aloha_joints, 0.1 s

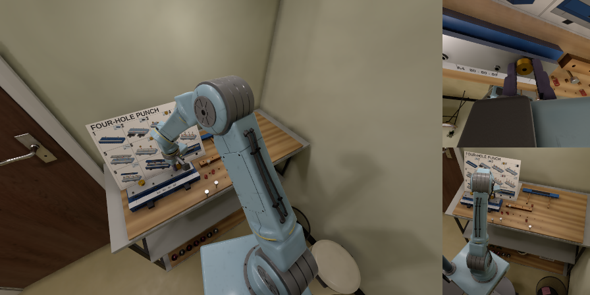R joints -23 34 14 103 -25 51 -19, 483 279 83, 0 0 -100, 75 -66 0, 25. Torso joints 472. Head -12 45. Camera 20 169 642, 69 -14 -71, -20 -98 0
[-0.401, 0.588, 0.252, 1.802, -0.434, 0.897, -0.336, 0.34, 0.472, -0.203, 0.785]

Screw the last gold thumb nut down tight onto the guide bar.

[-0.493, 0.591, 0.125, 1.776, -0.337, 0.915, 0.058, 0.00, 0.472, -0.202, 0.786]
